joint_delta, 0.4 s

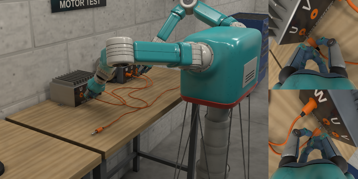R joints 119 31 -126 104 70 -37 -168, 522 -84 49, 49 7 -87, 14 -99 0, 11, tips 0 -12 118, -12 0 96, 0 12 118, 17 0 76. L joints 76 89 -92 121 -127 42 -26, 494 378 53, 59 -6 -81, -9 -100 1, 11, tips 0 18 120, -12 0 97, 0 -7 116, 17 0 76. Torso joints 424. Base. Camera -494 1421 600, 54 -77 -34, -82 -58 1

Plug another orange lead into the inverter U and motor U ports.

R497496499484514504483489t500512492i493500487m500483489r500500503 L502491502485510499491489t500490495i494500488m500513490r500500503 B500500500
